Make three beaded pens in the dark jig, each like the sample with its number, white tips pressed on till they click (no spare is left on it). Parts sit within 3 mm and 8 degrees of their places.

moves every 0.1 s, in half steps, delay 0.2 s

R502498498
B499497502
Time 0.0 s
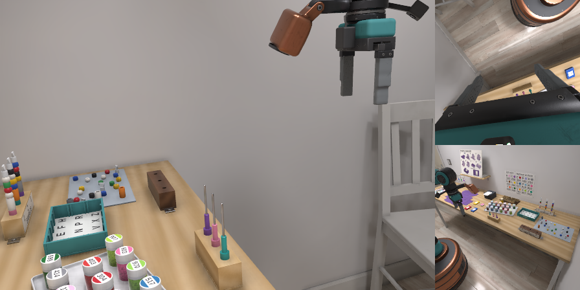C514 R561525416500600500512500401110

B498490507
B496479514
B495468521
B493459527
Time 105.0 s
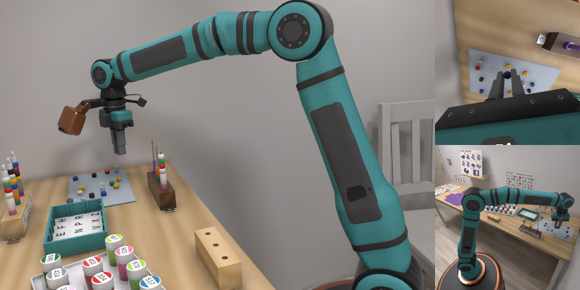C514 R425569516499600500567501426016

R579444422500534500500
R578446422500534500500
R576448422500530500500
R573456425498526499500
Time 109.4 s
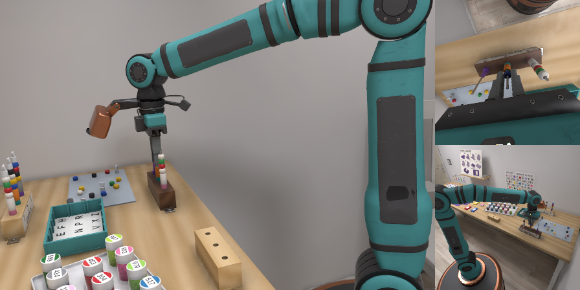C514 R455570484500600500533500406016

hold
R504498499500500500511
R503498499
hold
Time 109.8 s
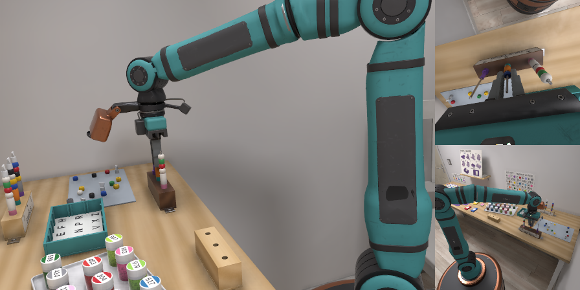C514 R455572484500600500533500406019

hold
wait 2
R503482499
R503464499
R502434501
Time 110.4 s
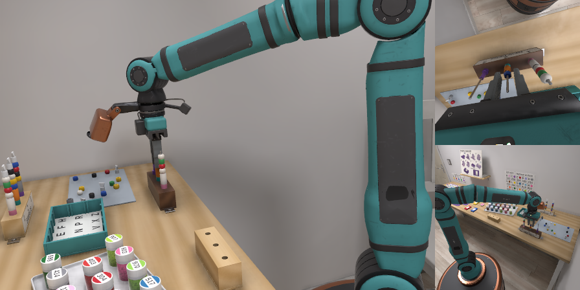C514 R455571484500600500533500406027

R501412503499498502500
R495398507499492502500
R489400513500486500500
R474426525500482500500
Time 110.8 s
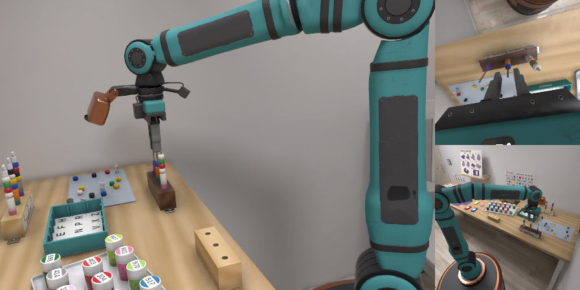C514 R455557485499600500534500406027

R462462537498480499500
R448508549498474499500
R439544555500470500500
R435568558502466501500
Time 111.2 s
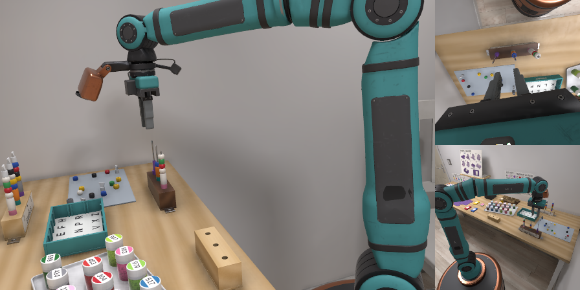C514 R448548491500600499547499412027

R437578558502464501500
R439580558500464500500
R439580556500464500500
R440580556500468500500
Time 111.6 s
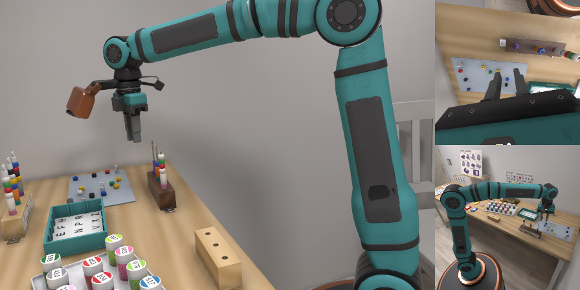C514 R435562502500600499566500425027

R442578555501472501500
R448568550501480501500
R458556540501488502500
R469538529
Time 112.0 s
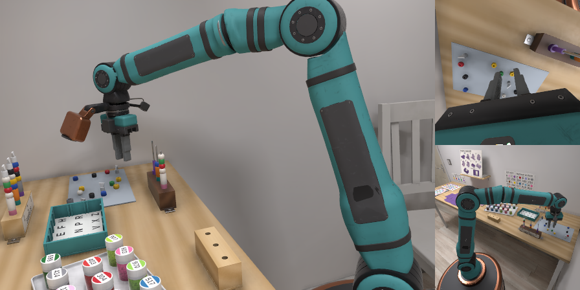C514 R423578513500600500579500439027

R482524519
R492510509
R498502504
hold
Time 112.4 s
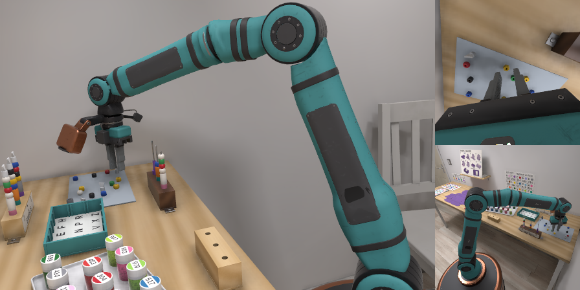C514 R419584517500600500580500440027

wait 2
R503506500500498500500
R503518500
R502530499
R502534499
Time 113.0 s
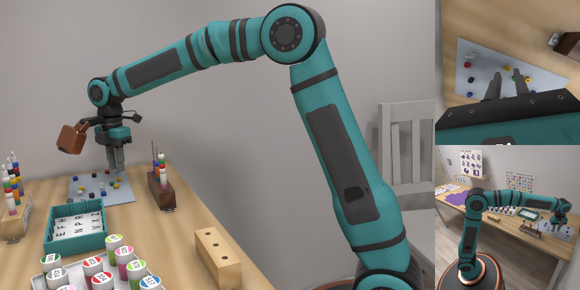C514 R419585517500600500581500441027

R503530498
R503520500
R503508500
hold
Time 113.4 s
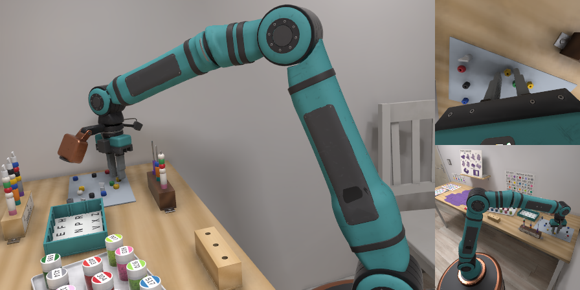C514 R419591517500600500581500441027

hold
R502498499500500500473
hold
hold
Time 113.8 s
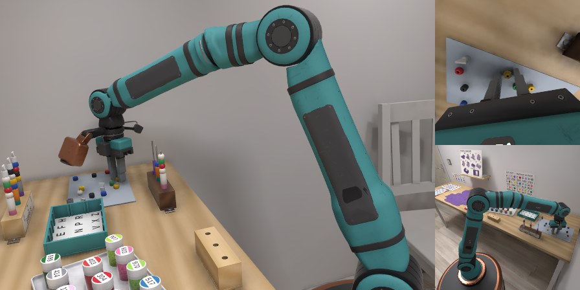C514 R419592517500600500581500441027

hold
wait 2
R504480499
R506462498
R515432489500508500500
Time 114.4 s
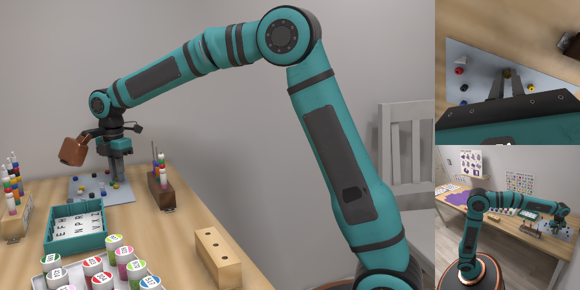C514 R418592517500600500581500441016

R526414478500518500500
R542402463500528500500
R558404451500534500500
R570412440500538500500
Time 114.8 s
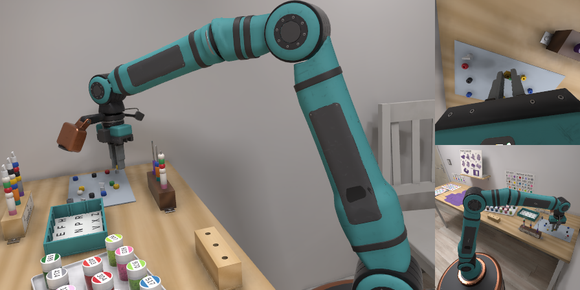C514 R423578513500600500574500433016

R577422433500540500500
R579430431500540500500
R580434430500540500500
R581438431500538500500
